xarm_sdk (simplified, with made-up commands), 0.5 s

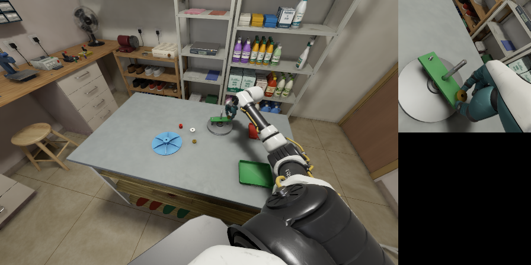R 513 -557 920, -1 0 -100, 99 -12 -1, 7, tips 15 31 124, 15 64 125, 7 44 72, -10 40 64, -22 39 58. Base. Head -33 45. Camera 74 -51 1460, 57 -38 -73, -54 -84 1
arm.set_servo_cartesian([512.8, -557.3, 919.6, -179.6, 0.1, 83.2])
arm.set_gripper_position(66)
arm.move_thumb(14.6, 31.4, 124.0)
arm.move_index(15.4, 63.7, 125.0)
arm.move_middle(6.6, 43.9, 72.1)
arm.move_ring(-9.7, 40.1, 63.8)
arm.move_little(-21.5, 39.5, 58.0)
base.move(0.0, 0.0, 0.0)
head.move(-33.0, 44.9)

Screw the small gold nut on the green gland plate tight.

arm.set_servo_cartesian([512.4, -556.7, 920.9, -180.0, 0.0, 24.6])
arm.set_gripper_position(0)
arm.move_thumb(16.8, 48.8, 118.3)
arm.move_index(18.3, 48.4, 120.0)
arm.move_middle(6.6, 44.0, 67.4)
arm.move_ring(-9.7, 40.0, 59.4)
arm.move_little(-20.9, 39.5, 54.6)
base.move(0.1, 0.0, 0.0)
